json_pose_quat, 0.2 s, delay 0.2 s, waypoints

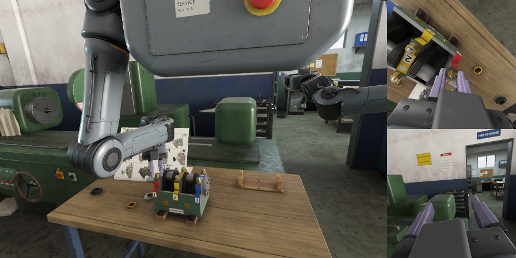R 535 -207 1333, 97 16 19, 14 -98 10, 80. L 273 328 974, -1 1 -100, -45 89 1, 25. Base. Camera -401 -48 1370, 92 28 -28, 28 -96 -5
{"right": {"position": [0.535, -0.207, 1.333], "rotation": [0.025, -0.630, -0.084, -0.772], "gripper": 0.080}, "left": {"position": [0.273, 0.328, 0.974], "rotation": [0.004, 0.232, -0.973, -0.004], "gripper": 0.025}, "base": [0.000, 0.000, 0.000]}

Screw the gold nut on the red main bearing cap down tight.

{"right": {"rotation": [0.022, -0.631, -0.086, -0.770]}, "left": {"position": [0.272, 0.328, 0.974], "gripper": 0.002}}
